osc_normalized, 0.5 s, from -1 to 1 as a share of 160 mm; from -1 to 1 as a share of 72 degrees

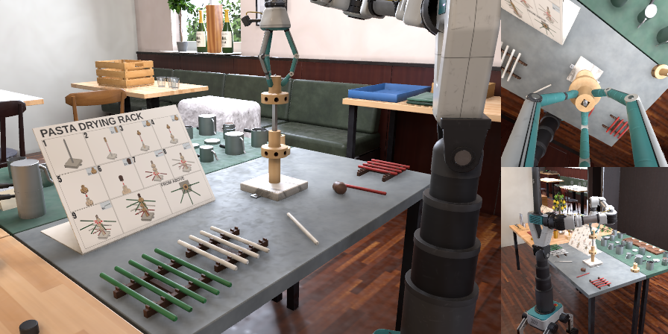R 468 -237 327, -1 0 -100, -38 -92 0, 29, tips 0 -20 199, 19 11 199, -18 11 199. Base. Camera 172 1029 470, 27 -92 -29, -96 -28 -1

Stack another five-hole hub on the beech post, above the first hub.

[0.001, -0.001, -0.396, -0.003, -0.008, 0.006, 0.84, 0.000, 0.000, 0.000, 0.000, 0.000, 0.000, 0.000, 0.000, 0.000, 0.000, 0.000, 0.000]
